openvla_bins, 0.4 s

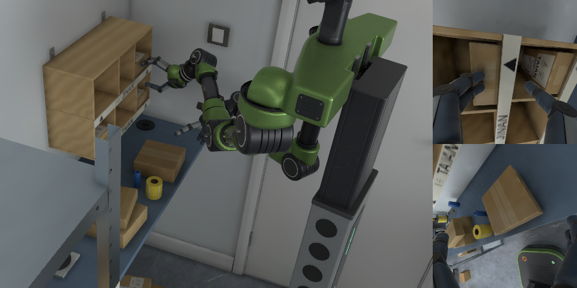R -109 -18 2064, -73 63 25, 41 12 90, 126, tips 0 -98 130, 12 98 131, -12 99 131. L -254 -259 2033, -95 -12 29, 6 84 54, 68, tips 0 43 145, 12 -42 147, -12 -42 146. Base. Camera 1320, 11 -81 -57

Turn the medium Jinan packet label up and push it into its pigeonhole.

124 129 137 142 123 105 255 128 128 128 128 128 128 128 128 128 147 132 118 130 127 126 217 128 143 128 128 112 128 128 110 128 128 128 128
